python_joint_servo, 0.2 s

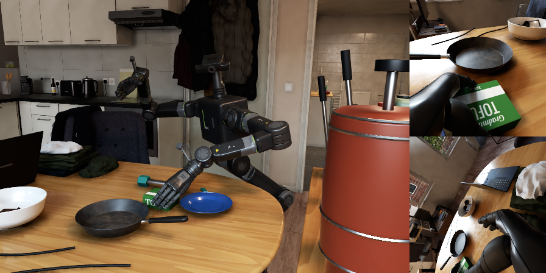R joints 89 41 -34 108 -97 73 -68, 516 -79 1191, 4 98 -20, 92 -12 -38, 96, tips 15 -12 123, 21 106 124, 4 106 125, -13 107 122, -28 104 102. L joints 16 88 -25 111 40 -34 104, 517 437 810, 42 -41 -81, -74 -68 -3, 95, tips 18 9 124, 21 -103 125, 4 -99 126, -13 -99 122, -29 -105 102. Torso joints 185. Camera 889 1597 1306, -42 -88 -21, -91 42 1
right.servo_j([1.546, 0.722, -0.589, 1.880, -1.687, 1.281, -1.184])
right.gripper.move(0.096)
right.move_thumb(0.015, -0.012, 0.123)
right.move_index(0.021, 0.106, 0.124)
right.move_middle(0.004, 0.106, 0.125)
right.move_ring(-0.013, 0.107, 0.122)
right.move_little(-0.028, 0.104, 0.102)
left.servo_j([0.281, 1.541, -0.430, 1.943, 0.695, -0.593, 1.822])
left.gripper.move(0.095)
left.move_thumb(0.018, 0.009, 0.124)
left.move_index(0.021, -0.103, 0.125)
left.move_middle(0.004, -0.099, 0.126)
left.move_ring(-0.013, -0.099, 0.122)
left.move_little(-0.029, -0.105, 0.102)
torso.move(0.185)

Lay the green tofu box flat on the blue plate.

right.servo_j([1.547, 0.722, -0.589, 1.880, -1.687, 1.281, -1.183])
left.servo_j([0.286, 1.555, -0.425, 1.949, 0.711, -0.595, 1.819])
left.gripper.move(0.074)
left.move_thumb(0.016, -0.030, 0.126)
left.move_index(0.020, -0.078, 0.129)
left.move_middle(0.004, -0.091, 0.126)
left.move_ring(-0.013, -0.091, 0.123)
left.move_little(-0.027, -0.101, 0.104)
